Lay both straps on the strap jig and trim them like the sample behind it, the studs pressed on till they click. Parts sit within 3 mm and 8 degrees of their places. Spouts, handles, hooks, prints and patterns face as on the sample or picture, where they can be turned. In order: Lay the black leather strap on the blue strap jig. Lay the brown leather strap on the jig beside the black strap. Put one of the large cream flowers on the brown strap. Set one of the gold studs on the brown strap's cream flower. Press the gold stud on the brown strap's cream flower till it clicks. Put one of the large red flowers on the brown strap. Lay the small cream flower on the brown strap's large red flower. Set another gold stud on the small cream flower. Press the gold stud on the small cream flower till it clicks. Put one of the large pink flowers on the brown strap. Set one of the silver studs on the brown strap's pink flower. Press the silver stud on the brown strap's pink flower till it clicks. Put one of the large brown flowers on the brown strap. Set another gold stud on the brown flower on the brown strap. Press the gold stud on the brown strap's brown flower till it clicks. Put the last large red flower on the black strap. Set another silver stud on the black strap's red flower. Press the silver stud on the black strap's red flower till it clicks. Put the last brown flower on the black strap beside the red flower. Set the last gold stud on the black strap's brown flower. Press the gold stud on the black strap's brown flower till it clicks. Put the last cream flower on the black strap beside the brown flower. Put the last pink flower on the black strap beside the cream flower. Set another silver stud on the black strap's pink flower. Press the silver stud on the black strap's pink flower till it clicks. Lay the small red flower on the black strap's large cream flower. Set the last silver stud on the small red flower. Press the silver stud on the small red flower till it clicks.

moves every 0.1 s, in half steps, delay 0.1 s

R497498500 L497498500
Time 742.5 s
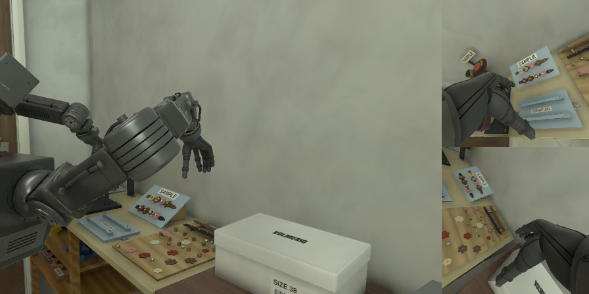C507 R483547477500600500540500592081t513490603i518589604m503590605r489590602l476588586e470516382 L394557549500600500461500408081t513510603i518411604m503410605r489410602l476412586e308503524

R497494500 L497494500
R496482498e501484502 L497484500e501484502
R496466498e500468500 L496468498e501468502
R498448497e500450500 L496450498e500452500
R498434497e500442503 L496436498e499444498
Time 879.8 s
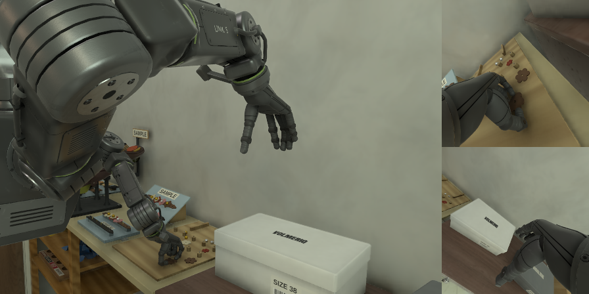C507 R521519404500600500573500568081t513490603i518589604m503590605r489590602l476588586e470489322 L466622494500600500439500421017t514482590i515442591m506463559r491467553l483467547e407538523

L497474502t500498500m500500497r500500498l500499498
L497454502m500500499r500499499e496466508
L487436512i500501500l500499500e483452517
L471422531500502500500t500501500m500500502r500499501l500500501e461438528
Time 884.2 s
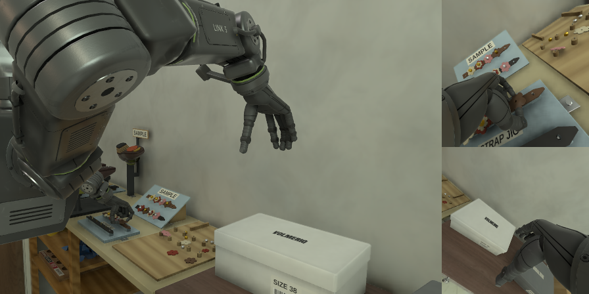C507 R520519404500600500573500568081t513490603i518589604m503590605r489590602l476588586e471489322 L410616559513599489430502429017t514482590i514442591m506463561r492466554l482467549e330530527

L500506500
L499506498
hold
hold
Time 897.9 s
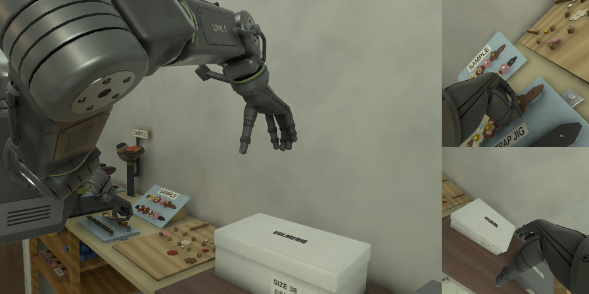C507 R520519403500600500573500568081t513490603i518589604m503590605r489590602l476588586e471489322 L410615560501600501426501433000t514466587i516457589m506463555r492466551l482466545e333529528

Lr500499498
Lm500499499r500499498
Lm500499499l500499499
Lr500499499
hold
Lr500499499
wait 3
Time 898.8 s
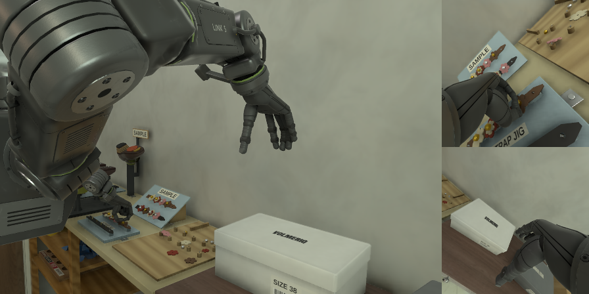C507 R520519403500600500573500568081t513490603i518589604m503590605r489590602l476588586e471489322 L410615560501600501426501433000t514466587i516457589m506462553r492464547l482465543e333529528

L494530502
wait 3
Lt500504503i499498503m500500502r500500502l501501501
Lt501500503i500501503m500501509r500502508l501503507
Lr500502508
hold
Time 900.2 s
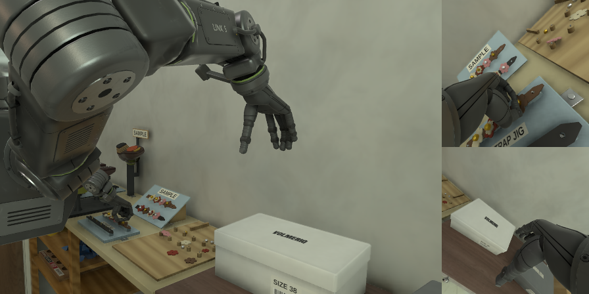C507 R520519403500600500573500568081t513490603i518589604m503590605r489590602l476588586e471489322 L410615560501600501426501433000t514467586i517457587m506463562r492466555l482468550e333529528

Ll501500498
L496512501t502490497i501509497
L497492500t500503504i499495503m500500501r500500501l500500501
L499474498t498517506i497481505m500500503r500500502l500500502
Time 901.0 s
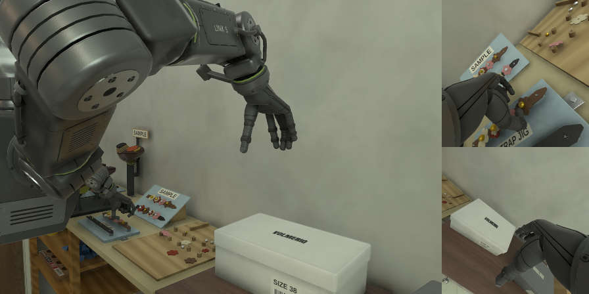C507 R520519404500600500573500568081t513490603i518589604m503590605r489590602l476588586e471489322 L411610560500600500426500433023t513485591i514436591m506463562r492466555l482467549e330528527

L584486421500538500500
L595494413499542498500e566492529
L599498408499544498500
L600498407499546498500
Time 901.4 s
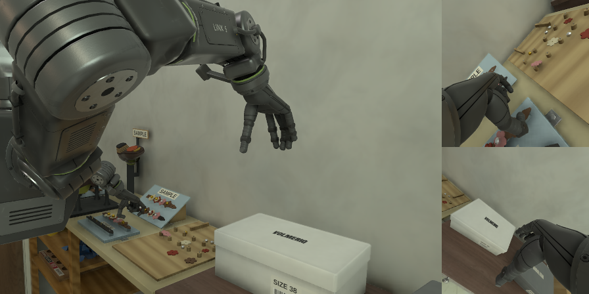C507 R520519404500600500573500568081t513490603i518589604m503590605r489590602l476588586e471489322 L423607548500600500415500448029t513489591i513432591m506463562r492466555l482467550e337527530

L599500405500546500500
L601500404500546500500
L601500404499546498500e609496517
L600502407499546498500e617494511
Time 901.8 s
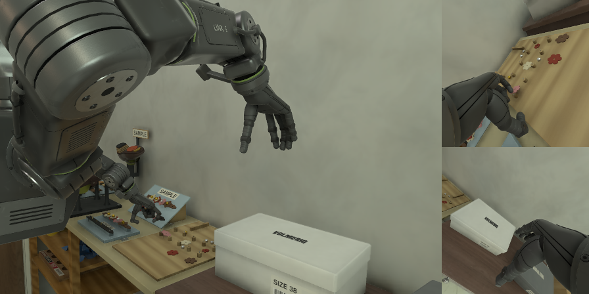C507 R520519404500600500573500568081t513490603i518589604m503590605r489590602l476588586e470489322 L437607536500600500405500468029t513489591i513432591m506463562r492466555l482467550e351527534

L597508409499546498500e620492504
L591520414500544500500e619498497
L581532421499542498500e616506489
L564538438499536498500
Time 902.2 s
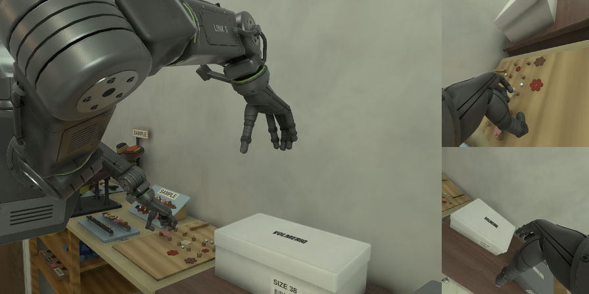C507 R520519404500600500573500568081t513490603i518589604m503590605r489590602l476588586e470489322 L455608519500600500400500497029t513489591i513432591m506463562r492466555l482467550e370526536

L544538455500528497500
L524528475502518499500
L511516487
hold
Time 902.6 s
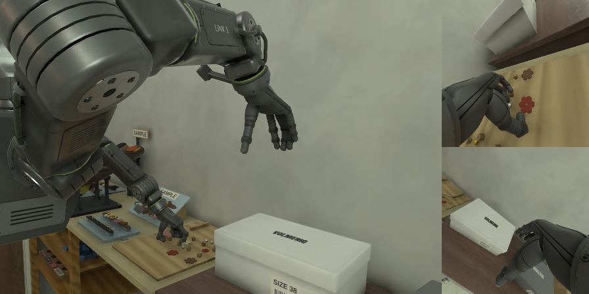C507 R521519404500600500573500568081t513490603i518589604m503590605r489590602l476588586e470489322 L464614510500600500401500514029t513489591i513432591m506463562r492466555l482467550e383527534

hold
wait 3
L496500501
hold
L496500501
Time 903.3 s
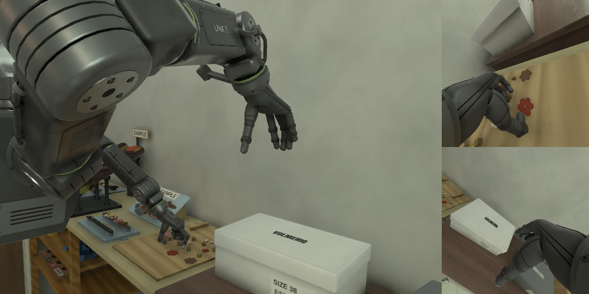C507 R521519404500600500573500568081t513490603i518589604m503590605r489590602l476588586e470489322 L465615510500600500401500516029t513489591i513432591m506463562r492466555l482467550e385528533

hold
hold
L497518500
L497534500
L497542500
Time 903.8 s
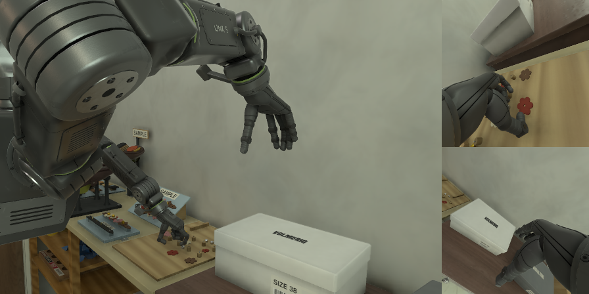C507 R521519404500600500573500568081t513490603i518589604m503590605r489590602l476588586e470489322 L465615510500600500401500516029t513489591i513432591m506463562r492466555l482467550e384528533

L497536500499500498500
L497524500
hold
hold
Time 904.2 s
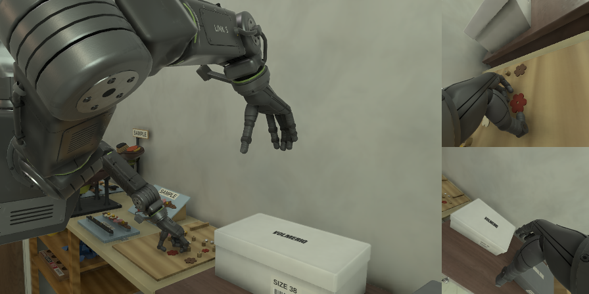C507 R521519404500600500573500568081t513490603i518589604m503590605r489590602l476588586e470489322 L465622510500600500401500516029t513489591i513432591m506463562r492466555l482467550e385533533

hold
hold
Lt501497500i500503500
Lt501494500i500505500
hold
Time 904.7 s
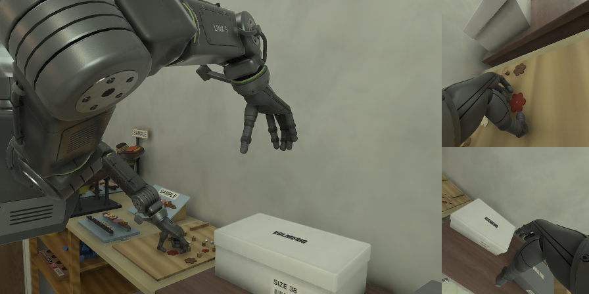C507 R520519404500600500573500568081t513490603i518589604m503590605r489590602l476588586e470489322 L465622510500600500401500516028t513489591i513433591m506463562r492466555l482467550e385533533

Li501505500
hold
hold
Lt500503500i500501500
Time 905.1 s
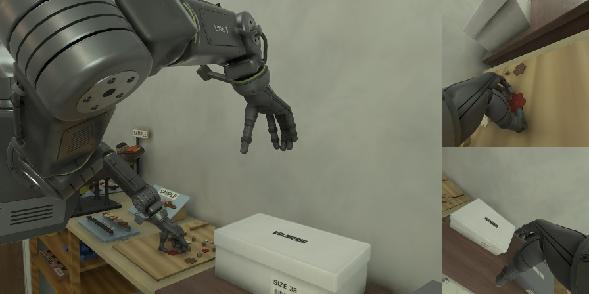C507 R521519404500600500573500568081t513490603i518589604m503590605r489590602l476588586e470489322 L465622510500600500401500516020t514483591i514438591m506463562r492466555l482467550e385533533

Lt500499499i500504499m500500499r500500499l500500499
Lt500498499i501505499m500500497r500500497l500500498
L497492500t500496499l501500498
L497480500i500504500m500500497l501500498
L497456502t500496500i500504500m500500497r500500498l501500498
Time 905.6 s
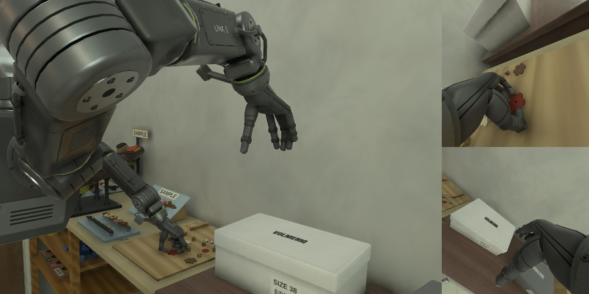C507 R521519404500600500573500568081t513490603i518589604m503590605r489590602l476588586e470489322 L465622510500600500401500516019t514483590i514441591m506463560r492466554l482467549e385533533

L492436506500498500500r500500498
L467424522500490500500m500500497r500500498l500500498
L436426542500482500500m500500499r500499499l500499499
L406446561500474500500t501499500i500501500e378480512
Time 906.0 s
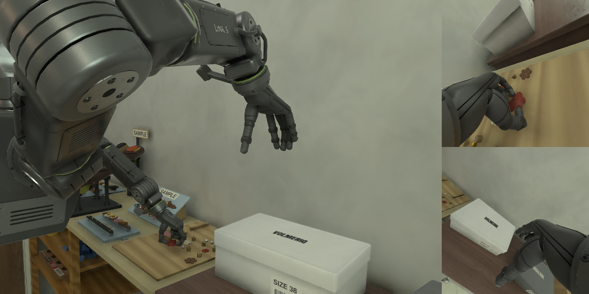C507 R521519404500600500573500568081t513490603i518589604m503590605r489590602l476588586e470489322 L464615511500600500401500515015t513481590i514443591m506463557r492466551l483467546e382527534

L387470575500470500500t501500500m500500502r500499501l500499501
L377488582500468500500t500501500m500500503l500500502
L375496584500466500500i500501500r500500502e358512485
L375500584498466501500m500500502l500501502e365516475
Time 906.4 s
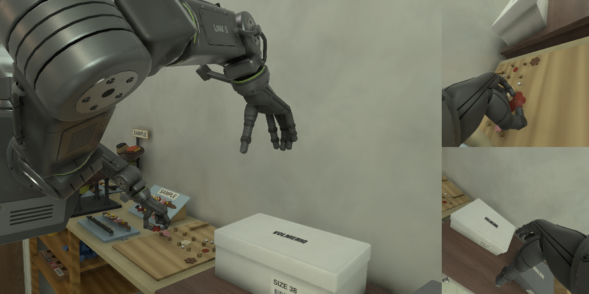C507 R520519404500600500573500568081t513490603i518589604m503590605r489590602l476588586e470489322 L447607523501600500400501499015t514481591i514443592m506463557r492465551l482466546e361525536

L375500584498464501500m500500502r500500502e372512467
L377500585501464502500e379508460
L377500585501464502500i500500499l500500501e387508454
L374500585501466502500e397506451
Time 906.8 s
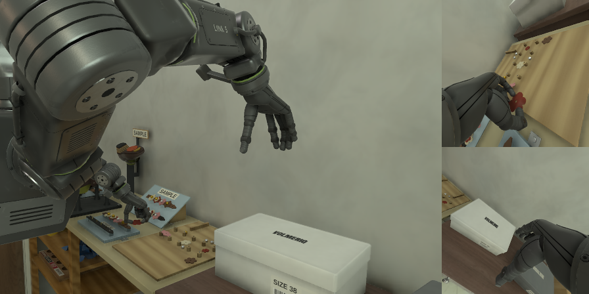C507 R520519404500600500573500568081t513490603i518589604m503590605r489590602l476588586e470489322 L428607536501600500402501479016t514481591i514443592m506463560r492466553l482467548e339527531

L374500585500466500500m500500501r500501501
L375500586500466500500i500501500
L377500585500464500500
L377500585501464502500
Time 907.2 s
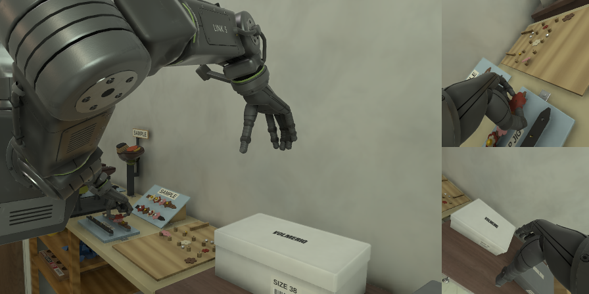C507 R520519404500600500573500568081t513490603i518589604m503590605r489590602l476588586e471489322 L410607549501600500407501463016t514481591i514442591m506463561r492466554l482467549e323528523

L375500584501464502500
L379502581501466502500
L387506575500468500500
L409510562500474500500
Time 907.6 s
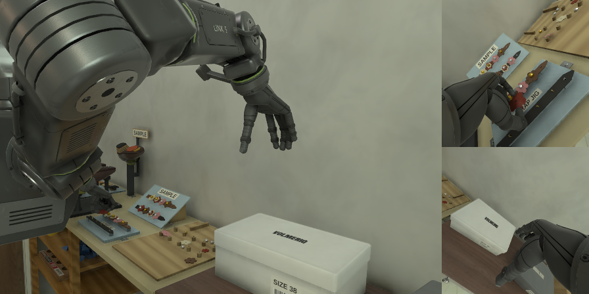C507 R520519404500600500573500568081t513490603i518589604m503590605r489590602l476588586e471489322 L390607562501600500416501445016t514481591i514442592m506463561r492466554l482467549e314528515

L433512547500480500500
L460508527
hold
hold
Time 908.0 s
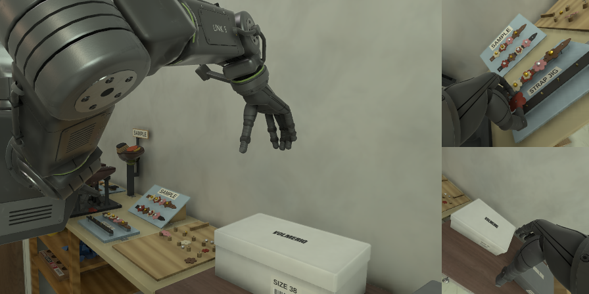C507 R520519404500600500573500568081t513490603i518589604m503590605r489590602l476588586e471489322 L375609573501600499425500433016t514481591i514442592m506463561r492466554l482467549e311528513

L497500500
hold
hold
L502510493498498497500
L505520489494494492500
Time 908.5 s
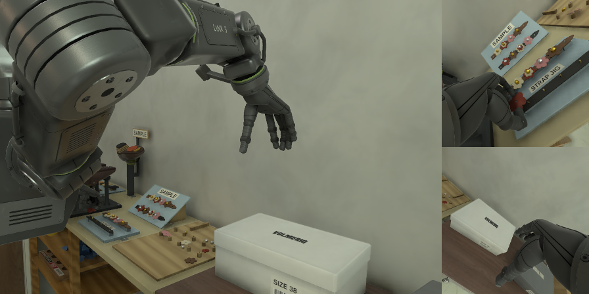C507 R520519404500600500573500568081t513490603i518589604m503590605r489590602l476588586e471489322 L374609573501600500426500433016t514481591i514442592m506463561r492466554l482467549e311528513

L507528485491492487500
L505530486491492487500
L504524492493494490500
L503516498
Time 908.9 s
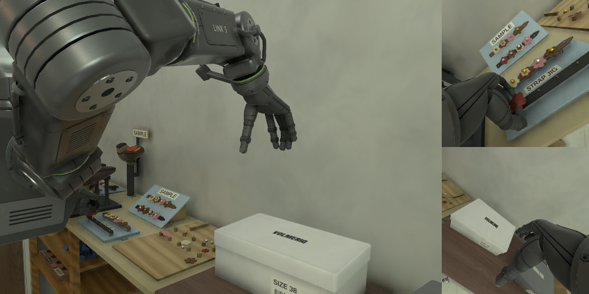C507 R520519404500600500573500568081t513490603i518589604m503590605r489590602l476588586e471489322 L375612572505600496428501431016t514481591i514442592m506463561r492466554l482467549e313528514

L501510502
L500508503
L500508503
L500508500
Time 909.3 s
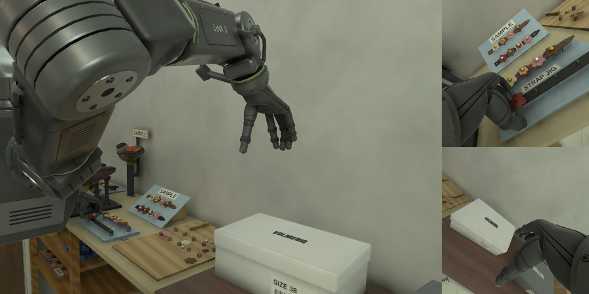C507 R520519404500600500573500568081t513490603i518589604m503590605r489590602l476588586e471489322 L376616572509599494429502429016t514481591i514442592m506463561r492466554l482467549e314528516

hold
hold
hold
hold
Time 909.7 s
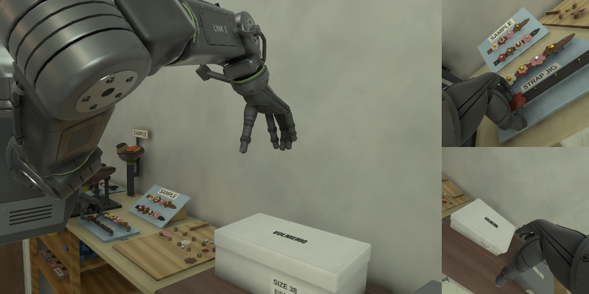C507 R520519404500600500573500568081t513490603i518589604m503590605r489590602l476588586e471489322 L376617572509599494429502429016t514481591i514442592m506463561r492466554l482467549e315528516

hold
hold
L500498497
hold
hold
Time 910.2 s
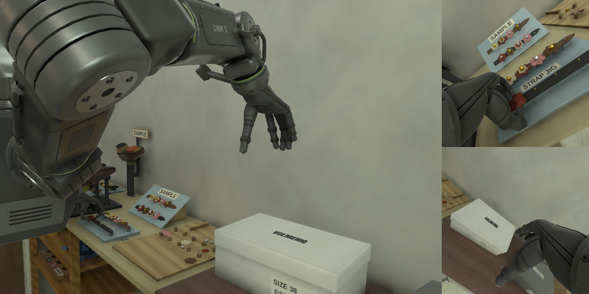C507 R520519404500600500573500568081t513490603i518589604m503590605r489590602l476588586e471489322 L376617572509599494429502429016t514481591i514442592m506463561r492466554l482467549e315528516

hold
hold
Li500501500
Lt500501500i500499500
Lt500502500i500498500
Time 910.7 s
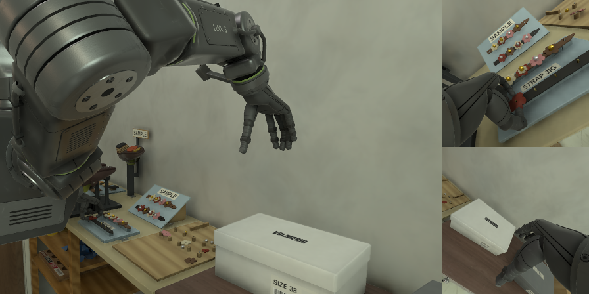C507 R520519404500600500573500568081t513490603i518589604m503590605r489590602l476588586e471489322 L376617572509599494429502429016t514481591i514442592m506463561r492466554l482467549e315528516

Lt500503500i500497500
Lt500503500i500497500
Lt499505500i499494500
Lt499503500m500500501r500500501l500500501
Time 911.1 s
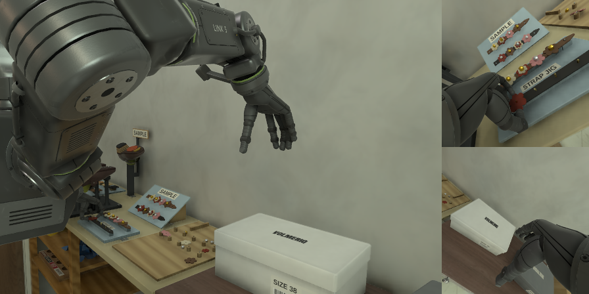C507 R520519404500600500573500568081t513490603i518589604m503590605r489590602l476588586e471489322 L376617572509599494429502429021t514485591i514439592m506463561r492466554l482467549e315528516

hold
hold
L499496498
L499478498
L504458495
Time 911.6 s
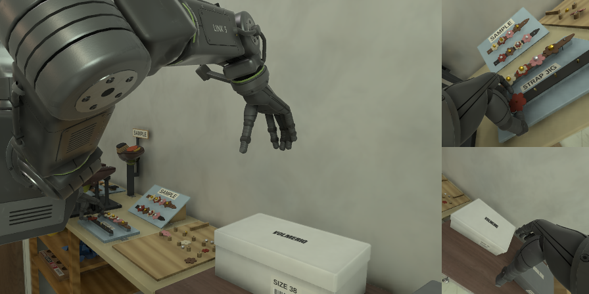C507 R520519404500600500573500568081t513490603i518589604m503590605r489590602l476588586e471489322 L376617572509599494429502429026t513487591i513434592m506463562r492466555l482467550e315528516

L530444480
L560444464501502502500
L593458447502502503500
L616476435
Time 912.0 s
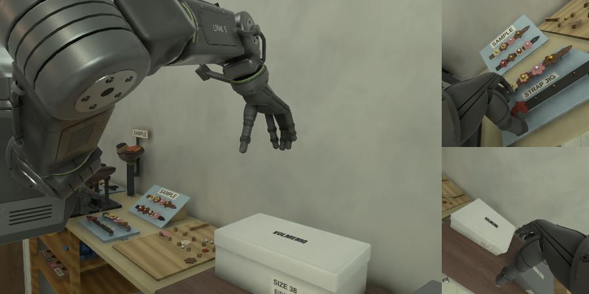C507 R520519404500600500573500568081t513490603i518589604m503590605r489590602l476588586e471489322 L380610569508599494429502429026t513487591i513434592m506463562r492466555l482467550e312528514

L628488431504502502500
L633496428
L633496428504502502500
L633498425e592506559
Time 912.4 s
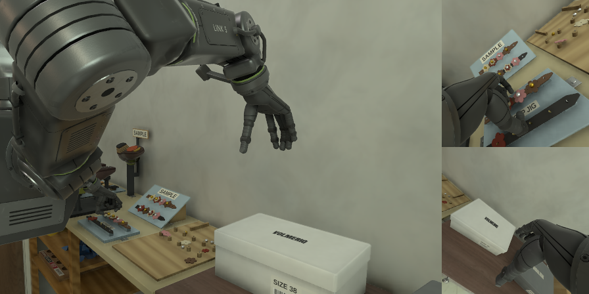C507 R520519404500600500573500568081t513490603i518589604m503590605r489590602l476588586e471489322 L399607559506600495428501430026t513487591i513434592m506463562r492466555l482467550e319528520

L632498426e607506558
L632498426504502502500
L632498426
L632498426502502503500
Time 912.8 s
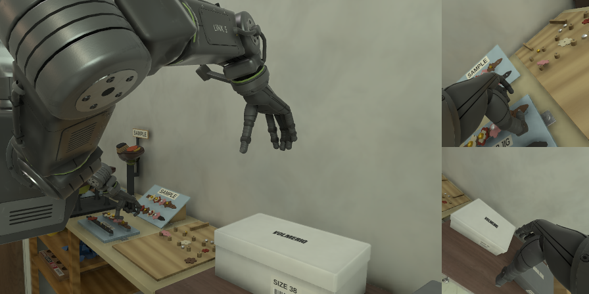C507 R520519404500600500573500568081t513490603i518589604m503590605r489590602l476588586e471489322 L421607548505600497428501431026t513487591i513434592m506463562r492466555l482467550e335529529

L632498426e640512532
L631498424502502503500
L632500423
L631504424504502502500
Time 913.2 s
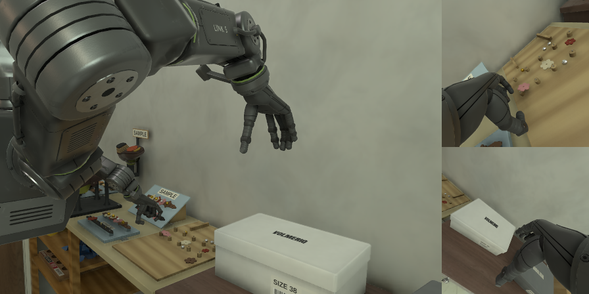C507 R520519404500600500573500568081t513490603i518589604m503590605r489590602l476588586e470489322 L443607536503600498427500432026t513487591i513434592m506463562r492466555l482467550e357531535

L626516428504502502500e645524485
L616528432e640526475
L591536446501502502500e609530473
L564536463e580530474
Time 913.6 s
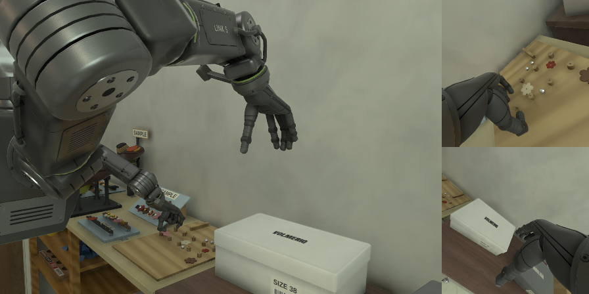C507 R521519404500600500573500568081t513490603i518589604m503590605r489590602l476588586e470489322 L463609525501600500426500432026t513487591i513434592m506463562r492466555l482467550e380535534

L535526480
hold
L502504499502500499500
hold
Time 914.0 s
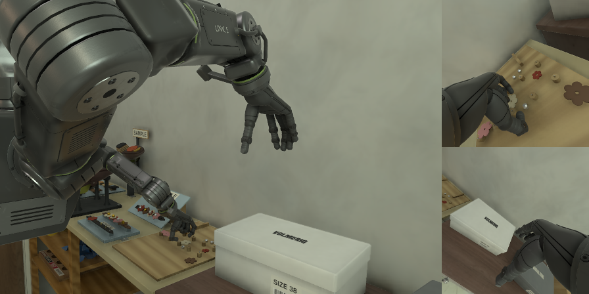C507 R521519404500600500573500568081t513490603i518589604m503590605r489590602l476588586e470489322 L472614520500600500426500433026t513487591i513434592m506463562r492466555l482467550e390539530

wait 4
L496498501
hold
hold
hold
L497518500t501497500i501503500
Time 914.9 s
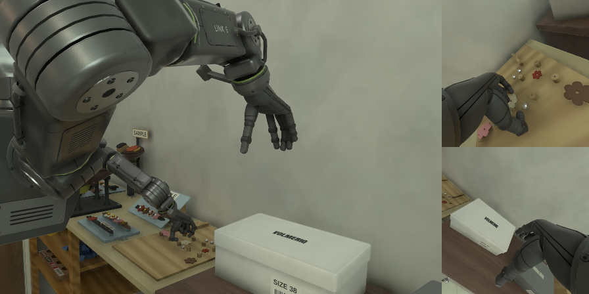C507 R521519404500600500573500568081t513490603i518589604m503590605r489590602l476588586e470489322 L472614520500600501426500433026t513487591i513434592m506463562r492466555l482467550e390539530

L497534500t501495500i501505500
L497542500i501505500
L498536501i500505500
L497524500i500505500
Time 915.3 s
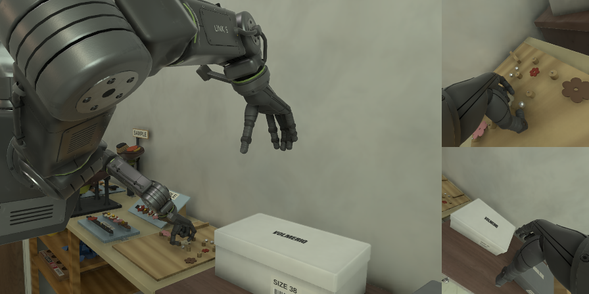C507 R521519404500600500573500568081t513490603i518589604m503590605r489590602l476588586e470489322 L472618520500600500426500433020t514483591i514438592m506463562r492466555l482467550e391541530

Lt500499500
L497504500t500498500
Lt500496500
Lt500499500i500501500
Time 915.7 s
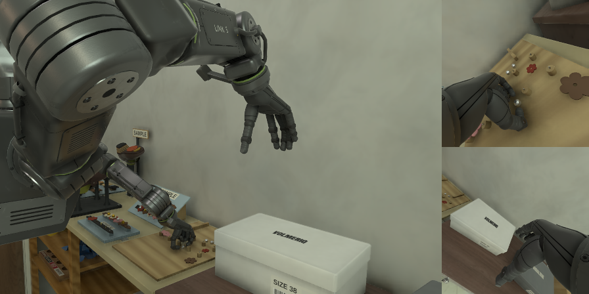C507 R521519404500600500573500568081t513490603i518589604m503590605r489590602l476588586e470489322 L472621520500600501426500433016t514482591i514443592m506463562r492466555l482467550e391543529

Lt500497499i501505498m500500499r499500499l500500499
Lt501497500i501505500m499500500r499500500l501500500
Lt501496500i501505500
Lt500496500i500504501m500500501l500500501
